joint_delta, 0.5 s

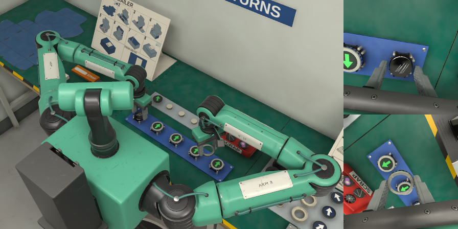R joints 100 44 -86 135 -78 93 -154, 378 -143 134, 0 0 -100, -91 40 0, 49. L joints 99 57 -104 133 89 -82 73, 416 226 42, 0 0 -100, 4 100 0, 53. Torso joints 510. Base. Camera -328 -562 1226, 52 42 -74, 62 -78 -2

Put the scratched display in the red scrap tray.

R500500500500500500500490 L499501500499500500499494 B500500500
